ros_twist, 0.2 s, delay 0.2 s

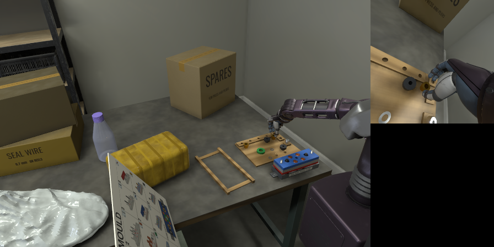R 672 -155 44, 1 0 -100, 99 -11 1, 31, tips 13 18 105, 20 61 105, 6 61 105, -8 34 56, -18 33 50. Base. Camera -256 405 741, 84 -14 -52, -20 -98 -7

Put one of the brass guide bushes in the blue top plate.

twist: {linear: {x: 0.000, y: 0.000, z: -0.019}, angular: {x: 0.00, y: -0.02, z: 0.02}}
gripper: {position: 0.031}
thumb: {thumb_x: 0.000, thumb_y: 0.000, thumb_z: 0.000}
index: {index_x: 0.000, index_y: 0.000, index_z: 0.000}
middle: {middle_x: 0.000, middle_y: 0.000, middle_z: 0.000}
ring: {ring_x: 0.000, ring_y: 0.000, ring_z: 0.000}
little: {little_x: 0.000, little_y: 0.000, little_z: 0.000}
cmd_vel: {linear: {x: 0.000, y: 0.000}, angular: {z: 0.00}}
